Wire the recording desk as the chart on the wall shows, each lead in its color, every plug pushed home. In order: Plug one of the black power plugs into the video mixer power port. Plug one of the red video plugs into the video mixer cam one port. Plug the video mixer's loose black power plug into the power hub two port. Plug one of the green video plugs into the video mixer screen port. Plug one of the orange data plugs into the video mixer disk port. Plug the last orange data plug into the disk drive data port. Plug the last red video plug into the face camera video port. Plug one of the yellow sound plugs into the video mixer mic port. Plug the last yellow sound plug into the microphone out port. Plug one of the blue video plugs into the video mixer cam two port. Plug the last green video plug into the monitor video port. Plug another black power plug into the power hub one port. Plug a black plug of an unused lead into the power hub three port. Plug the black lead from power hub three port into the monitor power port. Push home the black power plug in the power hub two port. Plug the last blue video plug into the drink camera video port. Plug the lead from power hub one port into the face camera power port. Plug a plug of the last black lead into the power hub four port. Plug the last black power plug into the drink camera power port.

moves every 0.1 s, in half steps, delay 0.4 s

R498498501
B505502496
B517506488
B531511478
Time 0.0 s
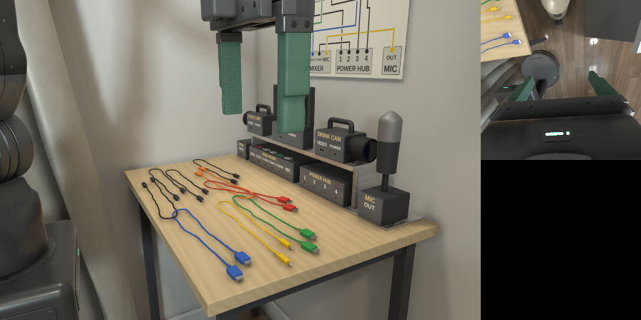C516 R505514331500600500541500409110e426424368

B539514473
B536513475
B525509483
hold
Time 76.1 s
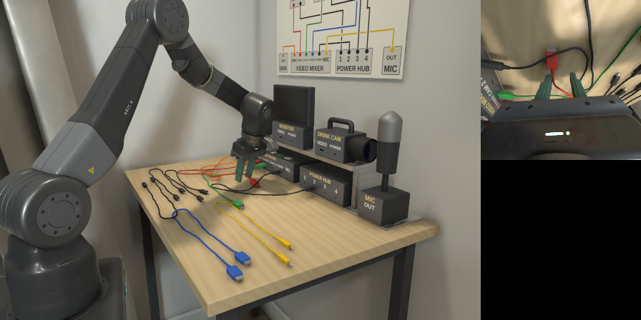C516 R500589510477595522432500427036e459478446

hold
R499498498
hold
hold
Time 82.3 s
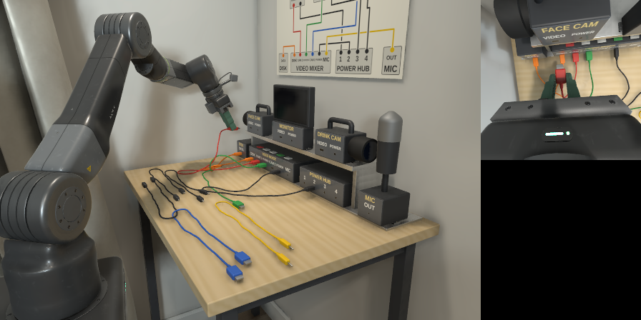C516 R493558559540589519544499410020e434484464

R504498502
hold
hold
hold
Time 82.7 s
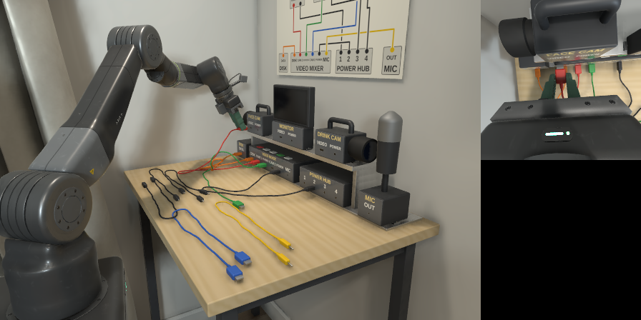C516 R500559563541589521545500411020e438490468

hold
R502498499
R507498502
R511498504502500499500
R514498504
R517500505
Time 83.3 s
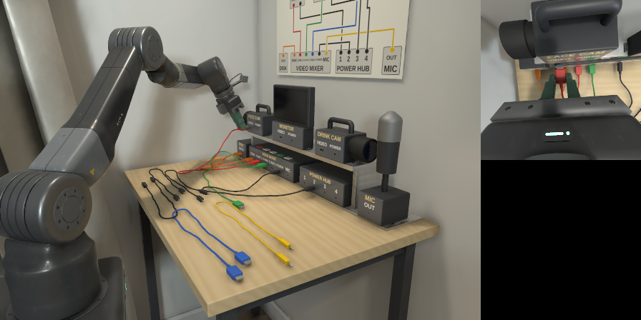C516 R501559563541589521545500411020e439491469

R521500507500500497500
R523502510503500495500
R527504512
R522504508503500495500
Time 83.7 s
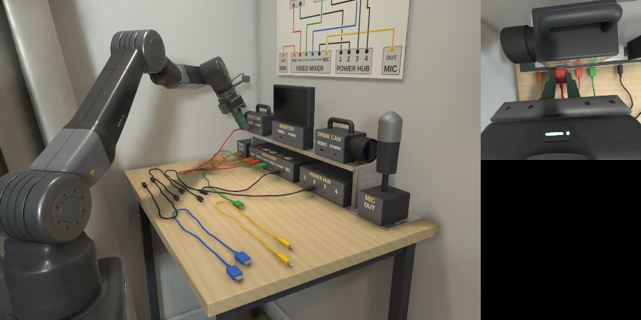C516 R503559564541589521545500411020e440493470

R519504508503500495500
R508500504503500498500
R500498500501500502500
R500498497
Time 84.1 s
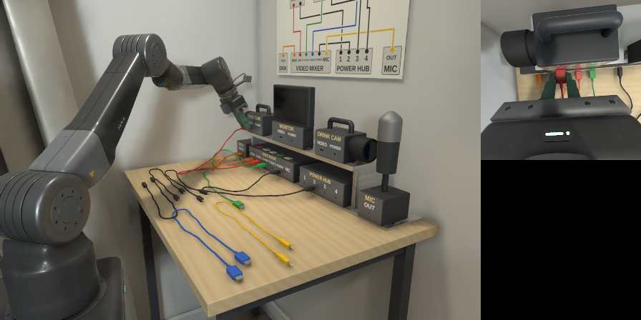C516 R504559565541589521545500411020e441495471

R500498497
hold
hold
R503498498500500500511
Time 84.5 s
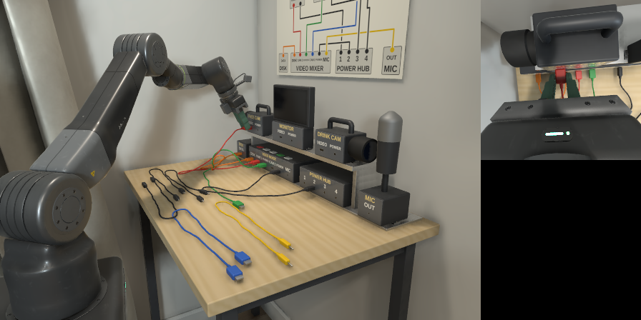C516 R504559565541589521546500411020e441494471

hold
hold
R500498497
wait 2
R491490495
R476478486
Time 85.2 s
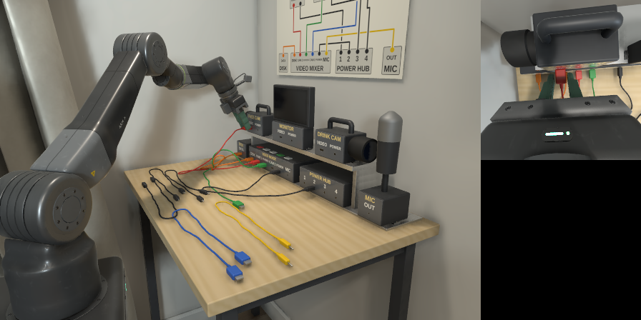C516 R504559565541589521546500411031e441494471

R465468475502502499494
R462464461500504500500
R473472443500512500500
R492486419500522500500
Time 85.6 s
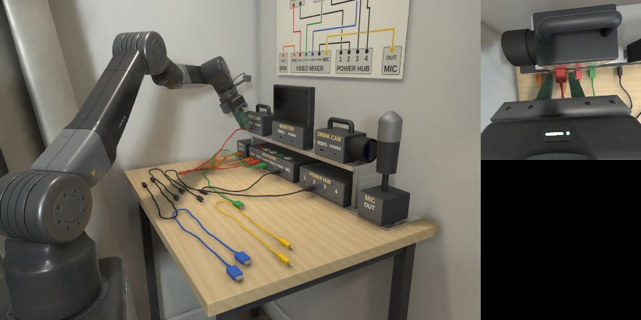C516 R503558564541589521546500411031e440493470

R508496397500530500500
R517500380500538500500
R518502368498542501500
R520504364498542501500
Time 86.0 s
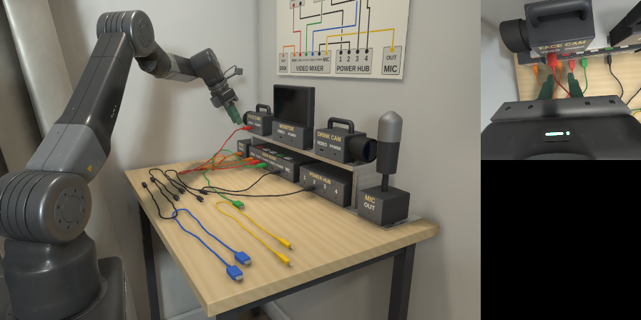C516 R497552554543589519540500408025e436483463

R522504363498542501500
R522504363500544500500
R520508364500544500500
R520512364498542501500
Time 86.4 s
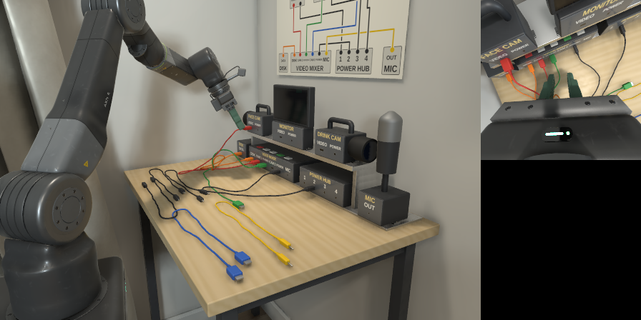C516 R500552528546589506512500401025e435471449

R520518367498542501500
R520526367498542501500
R521530369500542500500
R521534369500542500500
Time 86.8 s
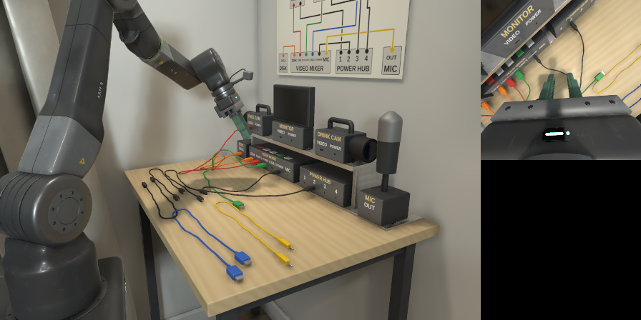C516 R505554499545589492480501402025e435462435

R519538370498540501500
R519538373498540501500
R519538373500540500500
R519538373499540498500
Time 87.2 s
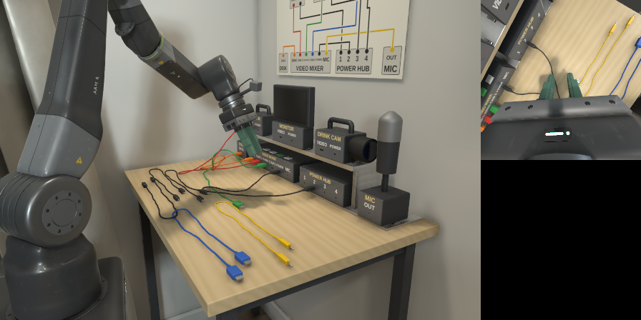C516 R510560470540589478451501413025e437458425

R518536384499536498500
R514530402500530500500
R510526426498524501500
R507524451498516501500
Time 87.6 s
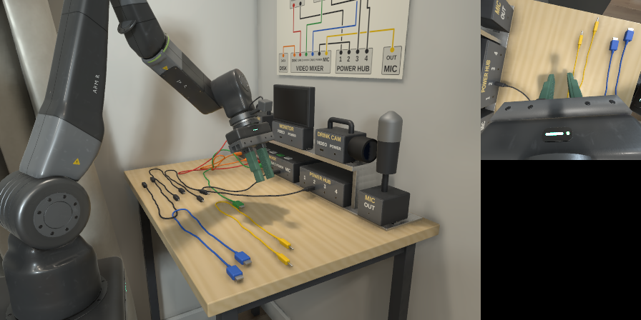C516 R515569442531589468427500432025e442457419

R503520475500508500500
R500514490
R499508498
hold
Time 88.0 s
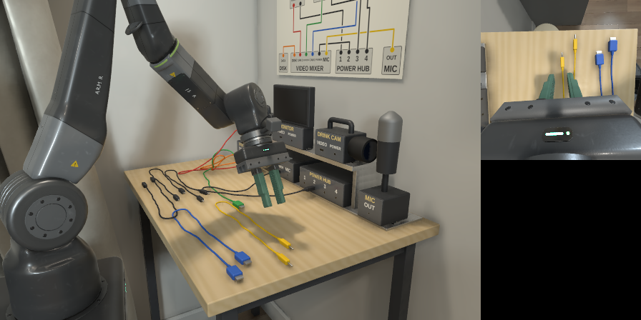C516 R518576423523589461414500449025e448458415

hold
hold
hold
hold
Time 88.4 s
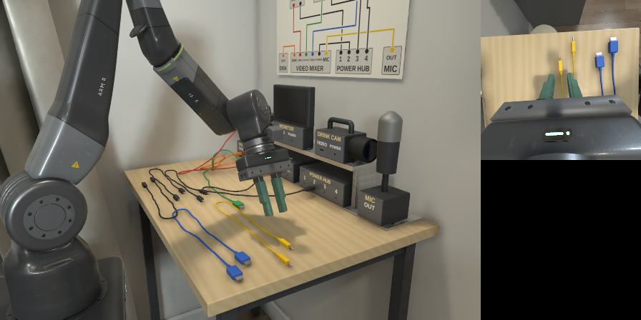C516 R518579421522589461413500451025e451459415

hold
hold
R500500500
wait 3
R503516490
R508536484
R513548477
R513550474
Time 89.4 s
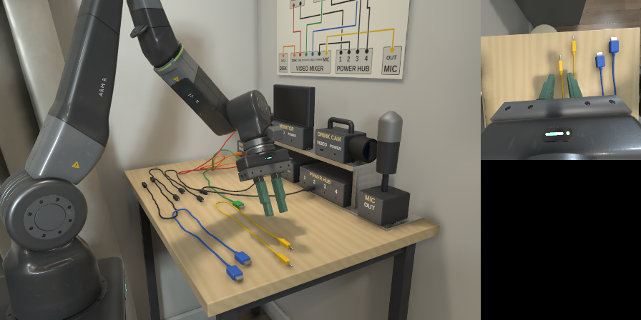C516 R518579421522589461413500450025e451459416

R511542479
R506530485499500498475
R501516492
hold
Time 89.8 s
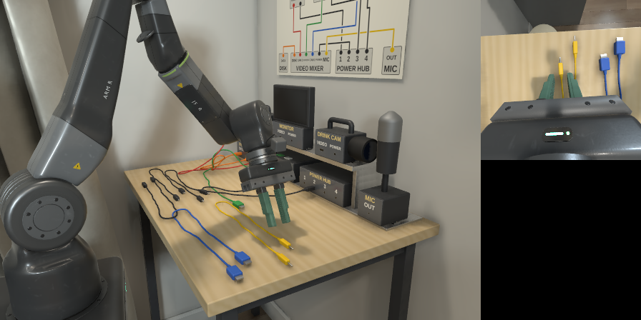C516 R520585418522589461413500451025e456461418

hold
R499498498
hold
hold
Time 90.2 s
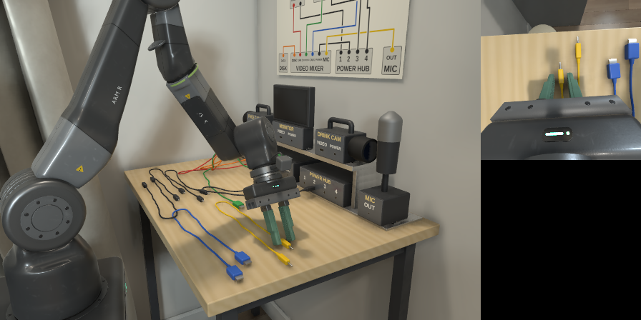C516 R522593415522589460413500451025e462465419

hold
R499496498
R499478498
R498460501500498500500
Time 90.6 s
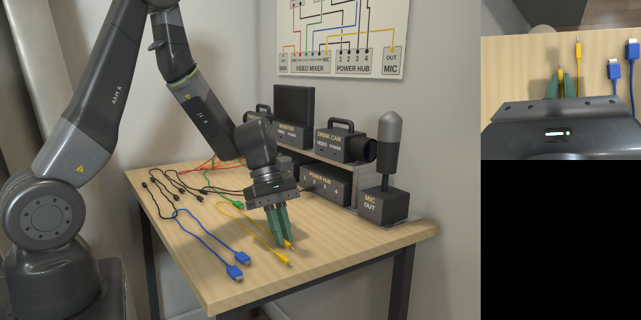C516 R522593415523589460413500450010e462465419

R498450514500492500500
R498452530500486500500
R499470557500472500500
R501490586500458500500
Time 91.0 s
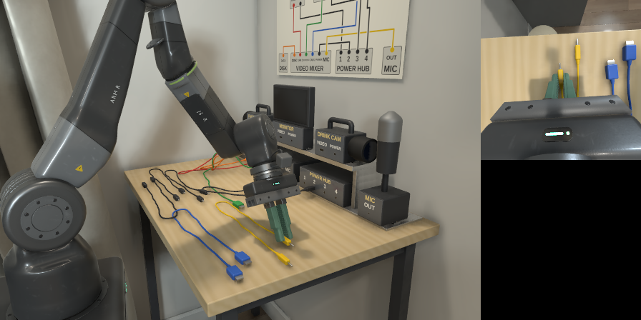C516 R522590415523589460413500450010e460464419

R501500611500448500500
R501500624501442502500
R501500630503438500500
R499502631503436500500
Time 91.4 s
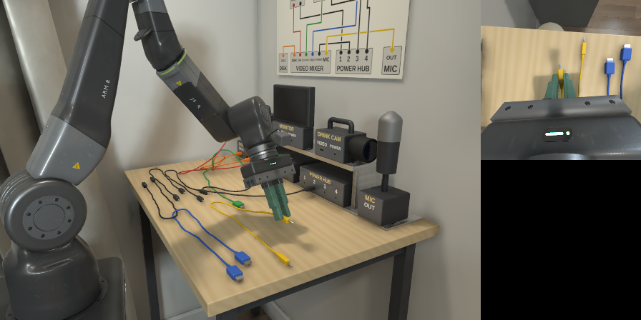C516 R522582425529589465423500437010e453460417

R499502631502436499500
R502500631502436499500
R502500631501436502500
R501500630501436502500
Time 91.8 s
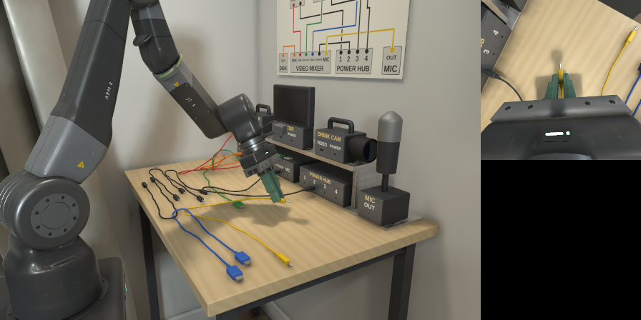C516 R522582452541589480457499410010e450462425

R500500622503440500500
R503500613503444500500
R508506593502456499500
R515512570502468499500
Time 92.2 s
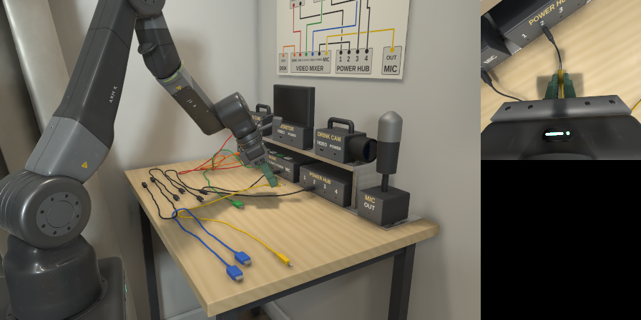C516 R522583481545589501504499400010e449465434

R519516544503482500500
R520516522501492502500
R515512509
R508506504
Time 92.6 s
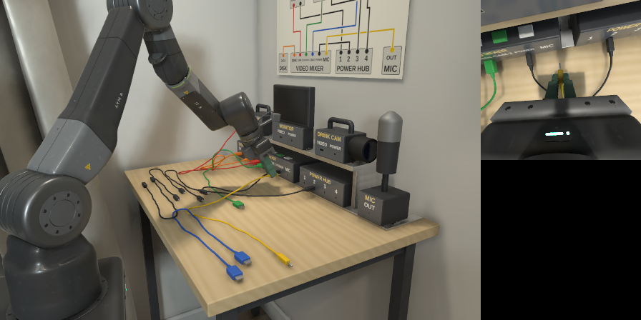C516 R523584504542589518540499408010e450471442

hold
hold
hold
hold
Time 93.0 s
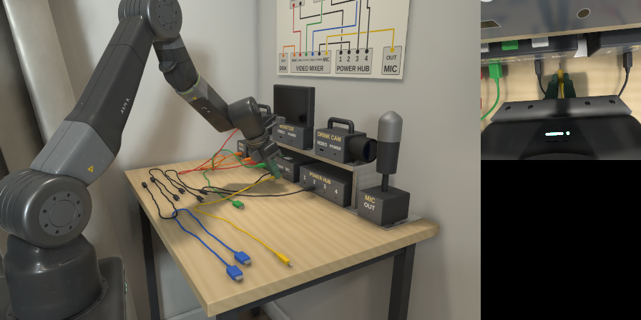C516 R527587509540589521546500411010e454476446

hold
hold
hold
R499496496
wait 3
R503498500500500497500
R507500502
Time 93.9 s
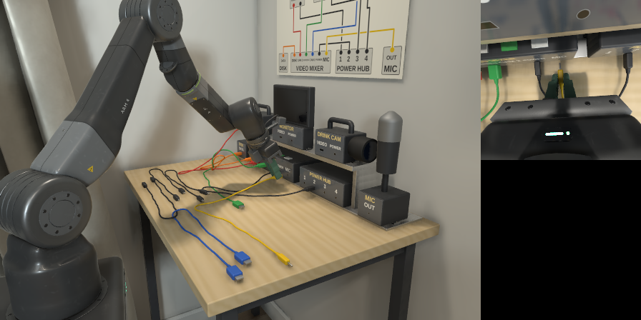C516 R527587509540589521546500411010e454476447

R511500504
R514498504
R514498504
R516498508502500499500
R518498506
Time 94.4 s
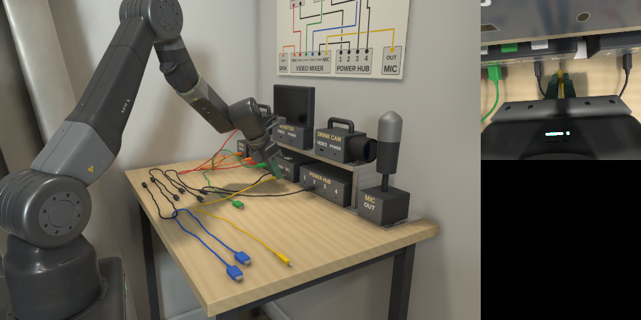C516 R528587509541589521546500411010e455476447

R515500506503500498500
R520502509503500495500
R524502511502500493500
R519502508503500495500
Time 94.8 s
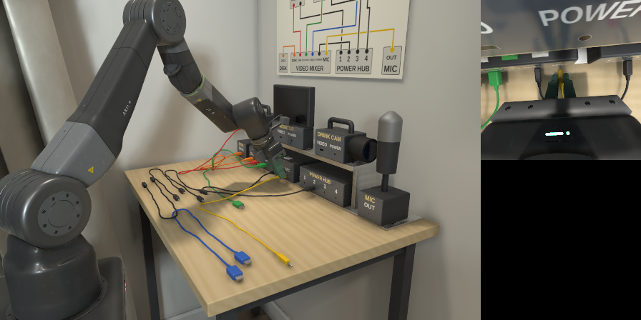C516 R530588511541589521545500411010e456478448

R516502508
R508500504503500498500
R499498498500500500500
R498496497
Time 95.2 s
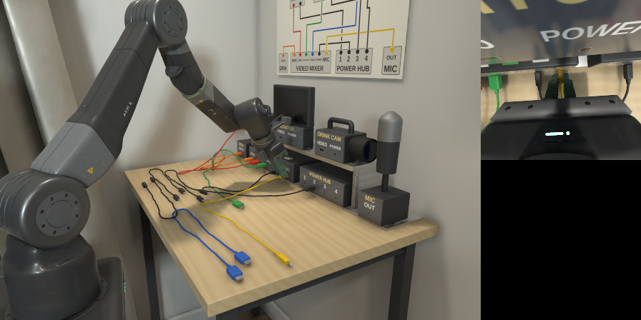C516 R532588511541589521545499411010e457479449

hold
hold
R499496498500500500511
hold
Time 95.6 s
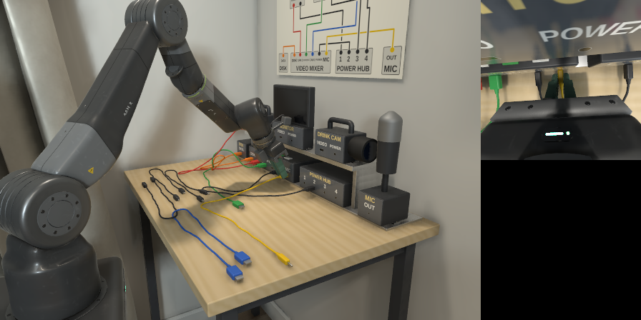C516 R532588511541589521546500411010e457478448

hold
hold
hold
hold
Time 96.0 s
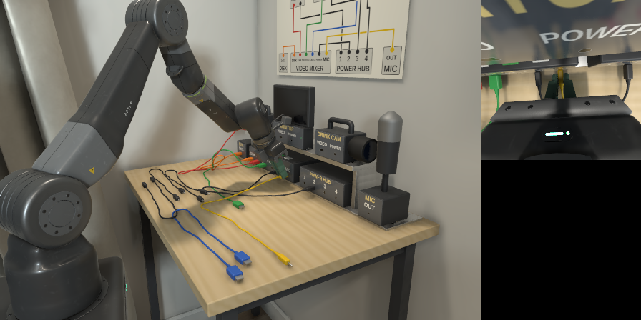C516 R532588511541589521546500411010e457478448

R492490493
R483474488
R474460477500504500504
R472458461500510500500
R476468437500522500500
